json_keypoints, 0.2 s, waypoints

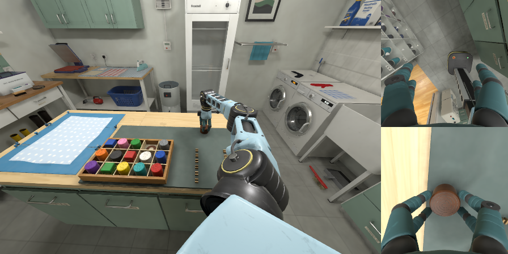R 380 -692 56, 0 0 -100, -64 77 0, 48, tips 18 -31 131, 19 33 131, -19 34 131, -19 -34 131. L 383 285 339, 0 0 -100, 0 -100 0, 112, tips 19 66 131, 19 -66 131, -19 -66 131, -19 66 131. Base. Head -57 38. Camera 99 -74 584, 42 -66 -62, -84 -54 0
{"right": {"points": [380.2, -692.2, 176.3, 402.1, -718.5, 56.3, 358.3, -666.4, 56.2], "thumb": [18.4, -30.8, 131.4], "index": [18.6, 33.4, 131.3], "middle": [-18.6, 33.5, 131.0], "ring": [-18.6, -33.6, 131.0]}, "left": {"points": [383.1, 284.6, 459.2, 383.0, 218.8, 339.2, 382.8, 350.5, 339.2], "thumb": [18.6, 66.1, 131.0], "index": [18.6, -66.1, 131.1], "middle": [-18.6, -66.1, 131.1], "ring": [-18.6, 66.1, 131.0]}, "base": [0.0, 0.0, 0.000], "head": [-1.002, 0.668]}

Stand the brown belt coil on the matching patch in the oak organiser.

{"right": {"points": [379.7, -692.2, 176.2, 396.8, -712.7, 56.3, 362.7, -672.2, 56.2], "thumb": [18.4, -21.9, 129.4], "index": [18.6, 20.1, 128.9], "middle": [-18.6, 20.6, 128.6], "ring": [-18.6, -21.3, 128.5]}, "left": {"points": [382.9, 284.8, 459.2, 382.8, 219.0, 339.2, 382.6, 350.7, 339.2]}, "base": [0.2, 0.1, 0.000], "head": [-1.001, 0.668]}
